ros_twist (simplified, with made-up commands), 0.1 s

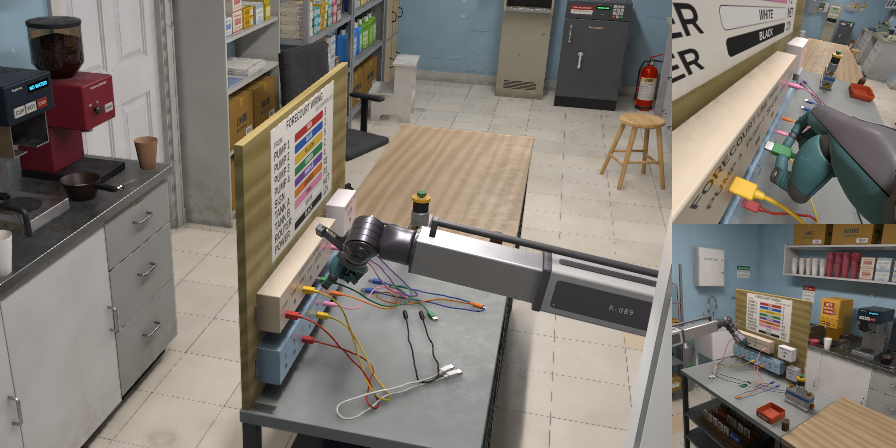R 859 -78 182, 48 6 -87, -2 -100 -8, 0, tips 18 35 105, 19 59 104, 7 32 69, -7 29 63, -17 31 56. Base. Camera 427 1467 1028, 24 -89 -40, -96 -27 2

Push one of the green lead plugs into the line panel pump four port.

twist: {linear: {x: 0.000, y: 0.000, z: 0.000}, angular: {x: 0.00, y: 0.00, z: 0.00}}
gripper: {position: 0.000}
thumb: {thumb_x: 0.000, thumb_y: 0.000, thumb_z: 0.000}
index: {index_x: 0.000, index_y: 0.000, index_z: 0.000}
middle: {middle_x: 0.000, middle_y: 0.000, middle_z: 0.000}
ring: {ring_x: 0.000, ring_y: 0.000, ring_z: 0.000}
little: {little_x: 0.000, little_y: 0.000, little_z: 0.000}
cmd_vel: {linear: {x: 0.000, y: 0.000}, angular: {z: 0.00}}
